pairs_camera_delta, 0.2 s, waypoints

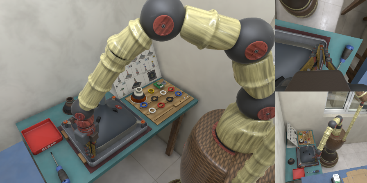R -212 277 855, -6 77 63, -54 51 -67, 8. Base. Camera 834, 5 -77 -63

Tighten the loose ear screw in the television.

position x=+2 y=-2 z=+1 rotation rx=-1.5 ry=+24.1 rz=+19.5 grip=-8 | base forward=+0 left=+0 turn_left=+0.0
